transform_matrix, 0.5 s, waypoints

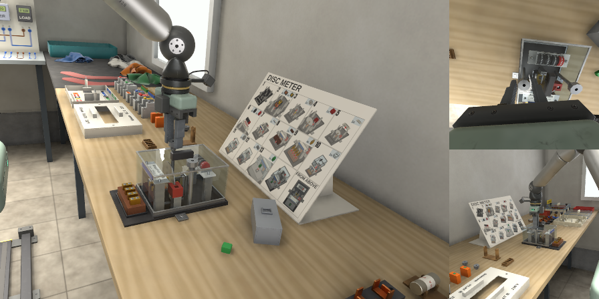R 505 -151 126, 0 0 -100, 19 -98 0, 31. Base. Camera 229 -834 414, 49 79 -38, 87 -49 10
matrix: 0.982 0.187 0.004 0.505 0.187 -0.982 -0.002 -0.151 0.004 0.003 -1.000 0.126; gripper: 0.031
base: 0.000 0.000 0.000

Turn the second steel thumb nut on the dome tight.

matrix: 0.349 0.937 0.004 0.505 0.937 -0.349 0.002 -0.151 0.003 0.003 -1.000 0.126
